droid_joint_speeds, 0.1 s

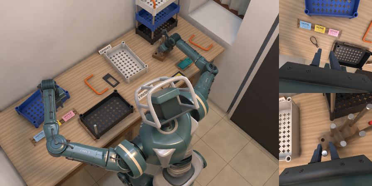R joints 42 66 -33 76 70 -67 0, 556 -526 811, 49 0 -87, 1 -100 0, 24. L joints 105 41 -94 73 99 -99 32, 549 277 958, 0 0 -100, 0 -100 0, 27. Torso joints 279. Base. Camera -321 501 2317, 40 -38 -84, -68 -74 1

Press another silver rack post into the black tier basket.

[0.00, 0.00, 0.00, 0.00, 0.00, 0.00, 0.00, 1.00, 0.00, 0.00, 0.00, 0.00, 0.00, 0.00, 0.00, 0.76, 0.000, 0.000, 0.000, 0.00]
